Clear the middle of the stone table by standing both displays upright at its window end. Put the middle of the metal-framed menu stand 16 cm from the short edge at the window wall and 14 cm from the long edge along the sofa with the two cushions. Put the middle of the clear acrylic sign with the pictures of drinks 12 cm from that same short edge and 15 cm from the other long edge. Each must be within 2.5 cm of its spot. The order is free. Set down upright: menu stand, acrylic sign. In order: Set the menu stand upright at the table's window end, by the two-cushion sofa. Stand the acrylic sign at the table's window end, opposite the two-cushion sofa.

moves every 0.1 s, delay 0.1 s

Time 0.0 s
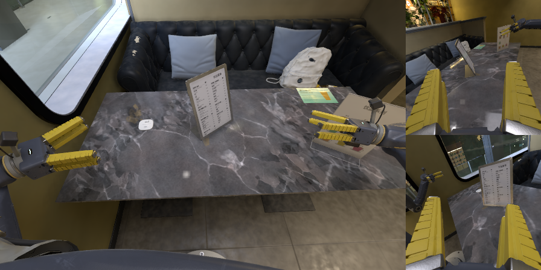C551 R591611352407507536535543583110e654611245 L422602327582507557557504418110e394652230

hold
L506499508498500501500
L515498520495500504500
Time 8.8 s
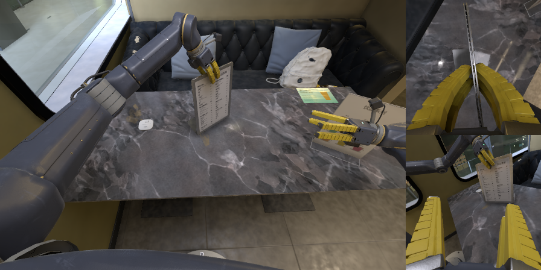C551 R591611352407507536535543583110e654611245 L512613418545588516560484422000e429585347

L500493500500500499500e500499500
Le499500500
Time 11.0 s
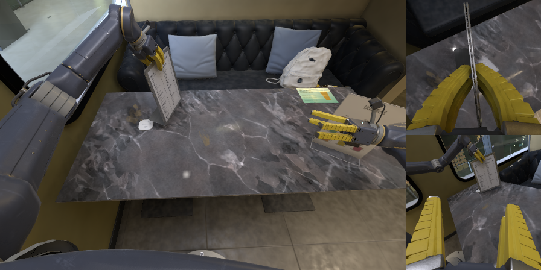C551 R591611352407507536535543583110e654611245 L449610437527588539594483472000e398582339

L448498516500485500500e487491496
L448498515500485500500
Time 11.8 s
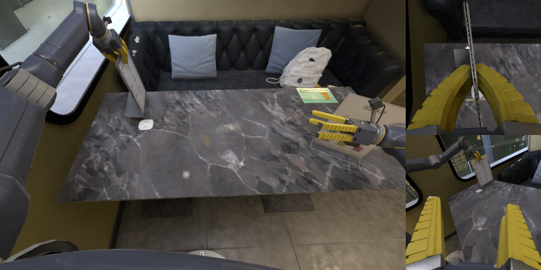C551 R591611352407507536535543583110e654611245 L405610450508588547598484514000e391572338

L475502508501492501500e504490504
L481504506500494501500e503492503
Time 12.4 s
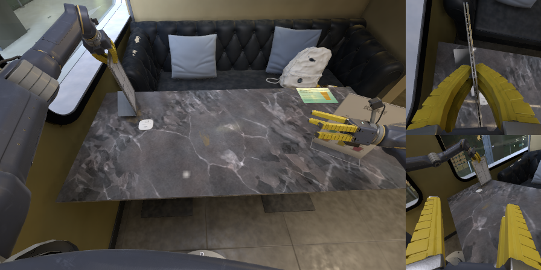C551 R591611352407507536535543583110e654611245 L392614454501588548595484527000e395569340

L500507500
L500506499
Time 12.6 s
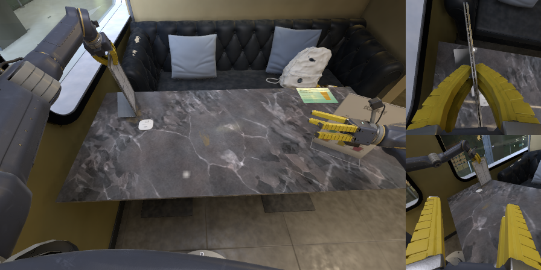C551 R591611352407507536535543583110e654611245 L391616454501588548595484528000e395570340

L497505498
L492505496500499499500
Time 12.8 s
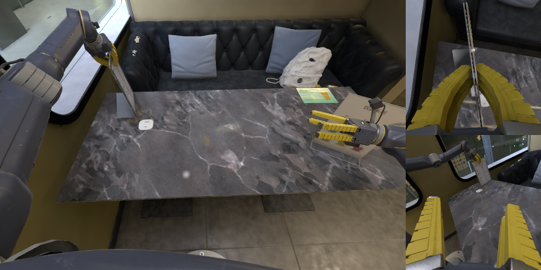C551 R591611352407507536535543583110e654611245 L391616454501588548595484528000e395570340

L486506495500498498500
L481507493500497498500
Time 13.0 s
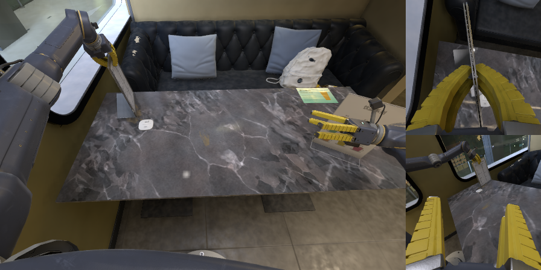C551 R591611352407507536535543583110e654611245 L389616454501588548594483529000e393571339

L479508492500496498500
L479508493499496498500
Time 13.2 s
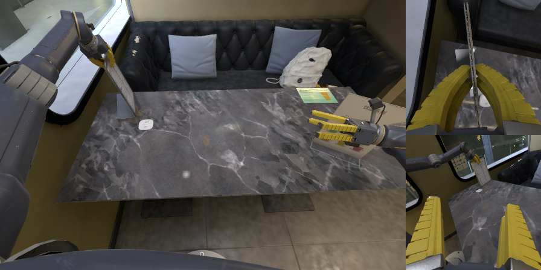C551 R591611352407507536535543583110e654611245 L386617453501588548594482530000e391571338

L482508494499497498500
L486507495499498499500
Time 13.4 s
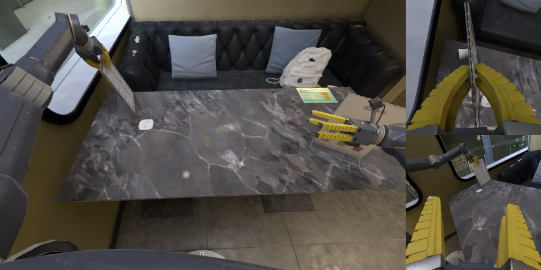C551 R591611352407507536535543583110e654611245 L380618451501588548592480534000e389572337

L490505496499498499500
L494504498
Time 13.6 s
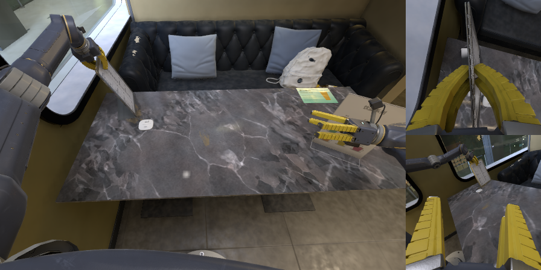C551 R591611352407507536535543583110e654611245 L378619450502588548591479535000e388572336

hold
hold
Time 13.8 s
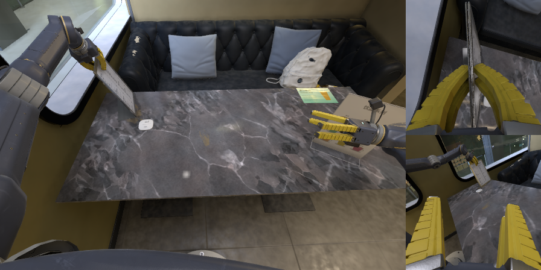C551 R591611352407507536535543583110e654611245 L377619450502588548591479536000e388572336

hold
L500499500500500500500
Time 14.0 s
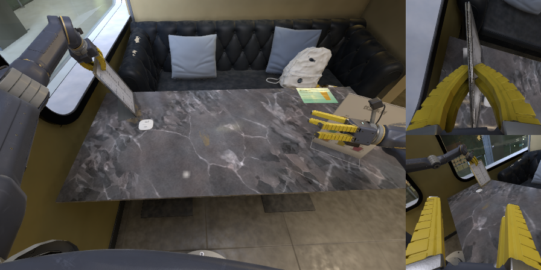C551 R591611352407507536535543583110e654611245 L377619449502588548591479536000e388572336

hold
L500499500
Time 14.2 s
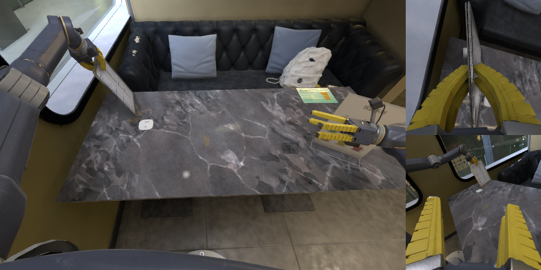C551 R591611352407507536535543583110e654611245 L377619449502588548591479536000e388572336

hold
L500498500
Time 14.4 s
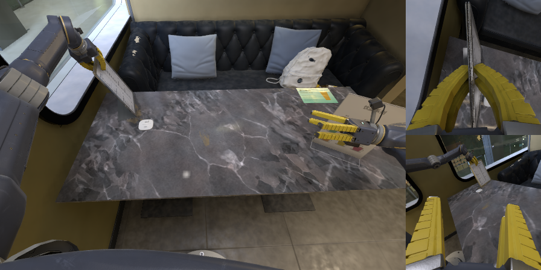C551 R591611352407507536535543583110e654611245 L377619449502588548591479536000e388572336

hold
hold
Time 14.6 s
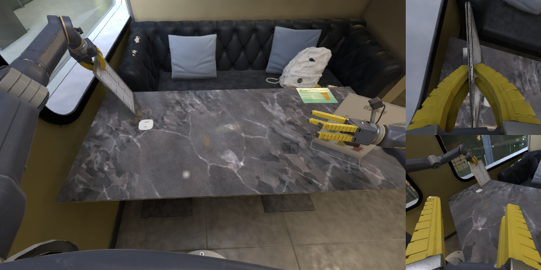C551 R591611352407507536535543583110e654611245 L377619449502588548591479536000e388572336

hold
hold
hold
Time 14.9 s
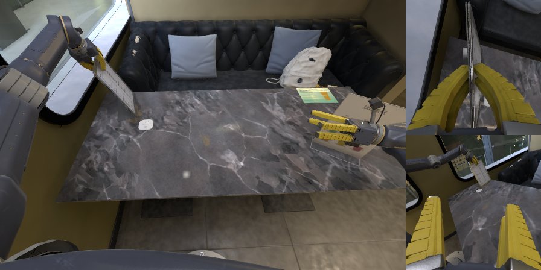C551 R591611352407507536535543583110e654611245 L377619449502588548591479535000e388572336

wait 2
L500500500500500500520
hold
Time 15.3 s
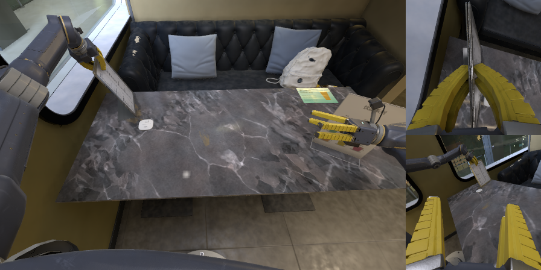C551 R591611352407507536535543583110e654611245 L377619449502588548591479535000e388571336

hold
hold
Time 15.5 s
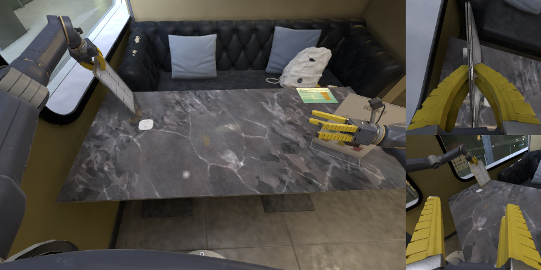C551 R591611352407507536535543583110e654611245 L377619449502588548591479535000e388571336

hold
hold
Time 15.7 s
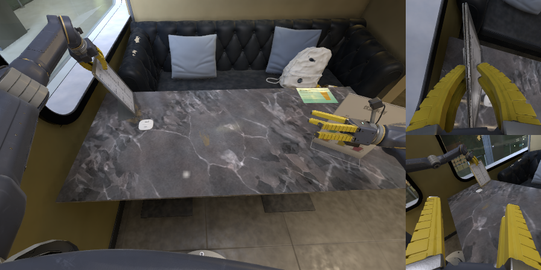C551 R591611352407507536535543583110e654611245 L377619449502588548591479535027e388571336

L500500499500500500538
L498493496
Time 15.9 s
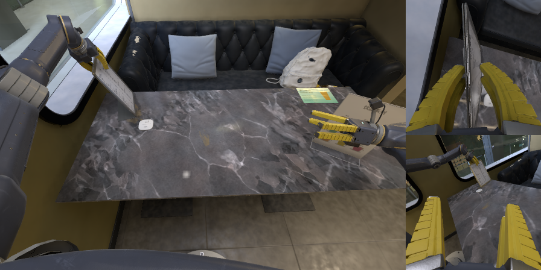C551 R591611352407507536535543583110e654611245 L377619449502588548591479535031e388571336

L495484493500499500540
L491471489500499500530
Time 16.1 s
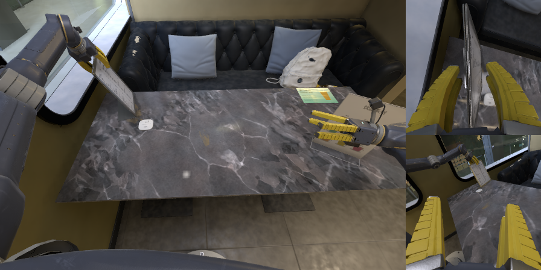C551 R591611352407507536535543583110e654611245 L376616448501588548591479536064e385571334

L490461485500500500531
L489456483
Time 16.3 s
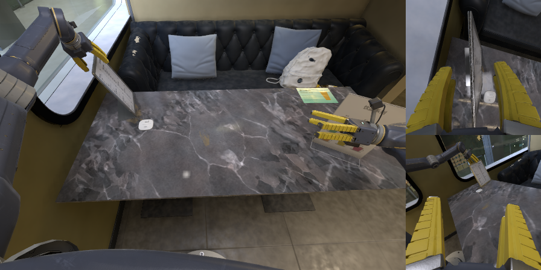C551 R591611352407507536535543583110e654611245 L374608445501588548591479536091e379568331

L489457483499501500519
L490461486
